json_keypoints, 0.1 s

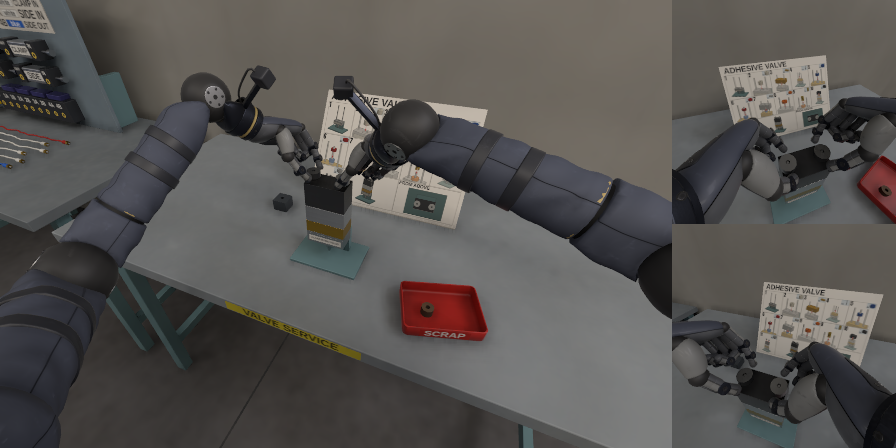R 645 153 224, 7 57 -82, 99 -12 0, 21, tips 15 21 125, 16 72 126, 6 43 74, -10 40 66, -22 39 60. L 654 223 225, -7 -57 -82, -99 12 0, 22, tips 15 -21 124, 15 -72 126, 6 -44 74, -10 -40 66, -22 -39 59. Base. Head 16 39. Camera 133 24 536, 75 22 -63, 28 -96 0
{"right": {"points": [637.3, 84.2, 322.7, 624.9, 155.0, 224.5, 665.8, 150.1, 224.5], "thumb": [15.4, 21.5, 124.8], "index": [15.5, 72.1, 125.6], "middle": [6.4, 43.2, 74.1], "ring": [-9.9, 40.0, 65.7], "little": [-21.6, 38.8, 59.6]}, "left": {"points": [662.5, 290.7, 322.9, 633.3, 225.1, 224.6, 674.7, 220.0, 224.5], "thumb": [14.9, -21.1, 124.2], "index": [15.4, -72.1, 125.7], "middle": [6.1, -43.7, 74.1], "ring": [-9.5, -40.3, 65.8], "little": [-21.6, -39.3, 59.2]}, "base": [0.0, 0.0, 0.000], "head": [0.281, 0.680]}

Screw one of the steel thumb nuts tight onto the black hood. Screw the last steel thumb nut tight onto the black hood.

{"right": {"points": [634.4, 87.8, 322.5, 629.0, 158.4, 224.3, 661.2, 153.3, 224.2], "thumb": [15.4, 28.3, 124.8], "index": [15.5, 67.6, 125.6], "middle": [6.3, 43.4, 73.6], "ring": [-9.9, 40.1, 65.8], "little": [-20.9, 39.5, 58.7]}, "left": {"points": [665.4, 291.3, 322.6, 637.3, 226.3, 224.3, 671.0, 220.8, 224.2], "thumb": [14.9, -26.1, 124.2], "index": [15.4, -66.2, 125.7], "middle": [5.8, -44.0, 73.6], "little": [-21.1, -39.4, 59.2]}}
